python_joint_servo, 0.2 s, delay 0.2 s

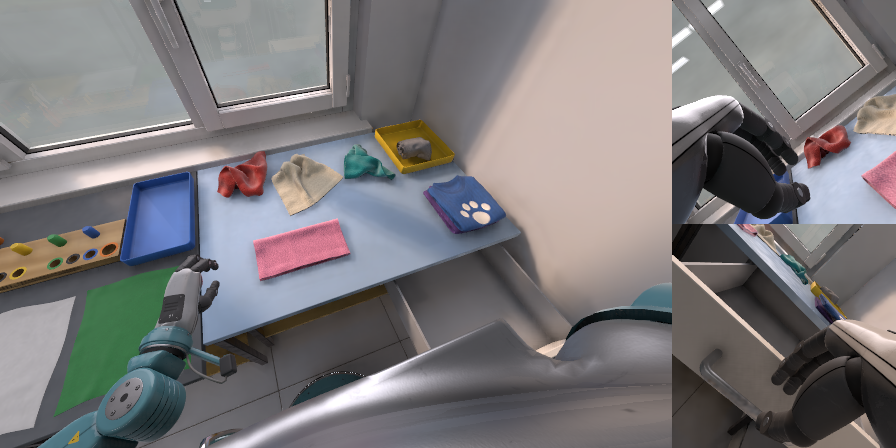R joints -50 68 -59 89 -99 -82 162, -3 -439 684, 30 0 -95, 95 0 30, 30, tips 15 25 124, 21 69 126, 4 70 125. L joints 15 50 -60 134 -45 -58 85, 426 141 848, 61 -18 -77, -77 10 -64, 20, tips 15 -29 124, 21 -64 125, 4 -64 125. Torso joints 263. Base. Head -20 54. Camera 154 -25 1308, 55 -20 -81, -34 -94 0
right.servo_j([-0.877, 1.186, -1.032, 1.550, -1.726, -1.431, 2.827])
right.gripper.move(0.030)
right.move_thumb(0.015, 0.025, 0.124)
right.move_index(0.021, 0.069, 0.126)
right.move_middle(0.004, 0.070, 0.125)
left.servo_j([0.268, 0.872, -1.039, 2.343, -0.789, -1.010, 1.488])
left.gripper.move(0.020)
left.move_thumb(0.015, -0.029, 0.124)
left.move_index(0.021, -0.064, 0.125)
left.move_middle(0.004, -0.064, 0.125)
torso.move(0.263)
base.move(0.000, 0.000, 0.000)
head.move(-0.351, 0.951)

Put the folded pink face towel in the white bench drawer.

right.servo_j([-0.861, 1.551, -1.211, 1.979, -1.531, -1.469, 2.711])
right.move_index(0.021, 0.070, 0.125)
left.servo_j([0.269, 0.874, -1.039, 2.347, -0.786, -1.011, 1.486])
left.gripper.move(0.021)
left.move_thumb(0.015, -0.029, 0.125)
left.move_middle(0.004, -0.065, 0.125)
torso.move(0.262)
